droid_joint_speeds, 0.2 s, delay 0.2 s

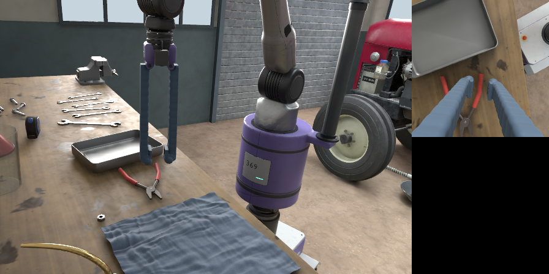R joints 4 22 106 0 52 -58, 648 -43 55, -1 -1 -100, -81 59 0, 34. Torso joints 67. Camera 1226 577 472, -73 -57 -39, -64 77 7

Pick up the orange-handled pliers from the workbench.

[-0.02, 0.02, -0.01, 0.00, 0.00, 0.02, 0.82, 0.000]
